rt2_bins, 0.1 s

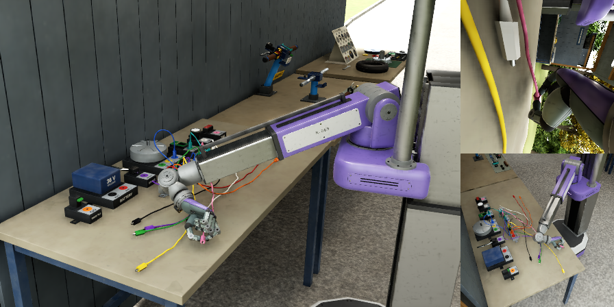R 488 436 24, -23 78 -58, -97 -24 7, 0, tips 17 35 104, 19 61 104, 7 33 75, -8 29 68, -17 31 60. Base. Camera 38 1626 805, 27 -89 -37, -95 -30 1

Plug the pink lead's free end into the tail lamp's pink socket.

0 128 128 131 128 128 128 255 128 129 128 128 127 128 128 127 126 128 128 127 128 128 126 128 128 128
